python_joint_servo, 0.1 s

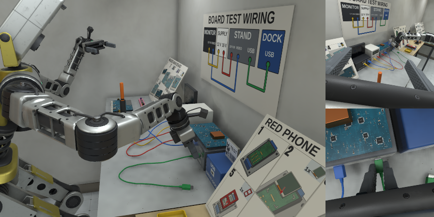R joints 76 65 -77 95 -114 74 50, 533 -387 56, 40 -13 -91, -31 -95 0, 15. L joints 45 45 15 93 -63 91 -40, 442 298 360, 34 -94 -7, -93 -33 -13, 110. Torso joints 280. Base. Camera 87 -961 480, 46 82 -34, 87 -49 0
right.servo_j([1.332, 1.135, -1.351, 1.659, -1.998, 1.297, 0.869])
right.gripper.move(0.015)
left.servo_j([0.794, 0.783, 0.263, 1.622, -1.100, 1.589, -0.701])
left.gripper.move(0.110)
torso.move(0.280)
base.move(0.000, 0.000, 0.000)

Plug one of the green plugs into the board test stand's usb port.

right.servo_j([1.335, 1.117, -1.348, 1.624, -2.007, 1.284, 0.854])
right.gripper.move(0.000)
left.servo_j([0.795, 0.782, 0.260, 1.620, -1.101, 1.589, -0.702])
